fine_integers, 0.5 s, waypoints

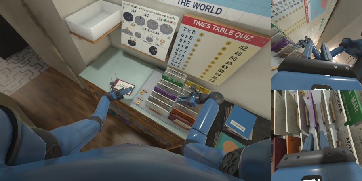R 492 -287 95, 30 57 -77, 89 -46 0, 24. L 498 83 175, 6 -83 56, -70 36 61, 30. Base. Camera 99 6 821, 52 4 -85, 8 -100 0
49224,-28736,9478,-22785,-13773,-8264,2390,49780,8257,17531,9522,-3279,7470,3010,0,0,0

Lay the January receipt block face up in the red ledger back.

49242,-28737,8946,-22809,-13771,-8261,0,49774,8263,17529,9519,-3278,7471,3010,16,-2,-1
